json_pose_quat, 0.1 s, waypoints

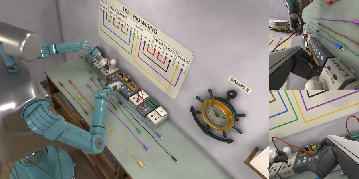R 589 -31 131, 35 79 -50, 91 -41 0, 1, tips 18 35 106, 19 56 108, 6 45 64. L 662 128 100, 56 0 -83, 0 100 0, 0, tips 15 -38 124, 16 -59 125, 7 -45 63. Base. Camera -46 -777 1136, 52 44 -73, 74 -66 13
{"right": {"position": [0.589, -0.031, 0.131], "rotation": [0.272, -0.726, -0.472, -0.420], "gripper": 0.001, "thumb": [0.018, 0.035, 0.106], "index": [0.019, 0.056, 0.108], "middle": [0.006, 0.045, 0.064]}, "left": {"position": [0.662, 0.128, 0.100], "rotation": [0.293, -0.001, 0.956, -0.001], "gripper": 0.000, "thumb": [0.015, -0.038, 0.124], "index": [0.016, -0.059, 0.125], "middle": [0.007, -0.045, 0.063]}, "base": [0.000, 0.000, 0.000]}

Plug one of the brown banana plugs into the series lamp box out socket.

{"right": {"position": [0.592, -0.031, 0.128], "rotation": [0.269, -0.728, -0.470, -0.421], "gripper": 0.000, "thumb": [0.018, 0.038, 0.104], "index": [0.019, 0.054, 0.106]}, "left": {"position": [0.666, 0.128, 0.099], "rotation": [0.294, -0.001, 0.956, 0.000], "thumb": [0.017, -0.050, 0.119], "index": [0.018, -0.047, 0.121]}, "base": [0.000, 0.001, 0.000]}
